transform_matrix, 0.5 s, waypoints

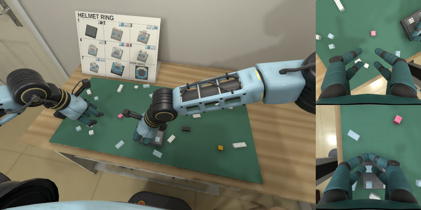R 344 118 854, 1 37 -93, 100 -1 0, 0, tips 19 -6 131, 19 7 130, -19 15 131, -19 -13 131. L 367 296 909, 32 -20 -93, -53 -85 0, 27, tips 19 22 131, 19 -21 131, -19 -21 131, -19 21 131. Base. Head 10 53. Camera 125 15 1353, 59 10 -80, 17 -98 0
right matrix: 0.012 1.000 0.005 0.344 0.929 -0.013 0.371 0.118 0.371 0.001 -0.929 0.854; gripper: 0.000; thumb: 0.019 -0.006 0.131; index: 0.019 0.007 0.130; middle: -0.019 0.015 0.131; ring: -0.019 -0.013 0.131
left matrix: 0.788 -0.528 0.316 0.367 -0.488 -0.849 -0.201 0.296 0.375 0.004 -0.927 0.909; gripper: 0.027; thumb: 0.019 0.022 0.131; index: 0.019 -0.021 0.131; middle: -0.019 -0.021 0.131; ring: -0.019 0.021 0.131
base: 0.000 0.000 0.000
head: 0.175 0.932

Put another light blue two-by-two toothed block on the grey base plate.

right matrix: 0.022 0.999 0.024 0.344 0.925 -0.029 0.379 0.118 0.379 0.014 -0.925 0.849; thumb: 0.019 -0.005 0.130; index: 0.019 0.004 0.129; middle: -0.019 0.010 0.130; ring: -0.019 -0.008 0.130
left matrix: 0.788 -0.528 0.316 0.367 -0.489 -0.849 -0.201 0.296 0.375 0.004 -0.927 0.909; index: 0.019 -0.022 0.131; middle: -0.019 -0.022 0.131; ring: -0.019 0.022 0.131
head: 0.177 0.932
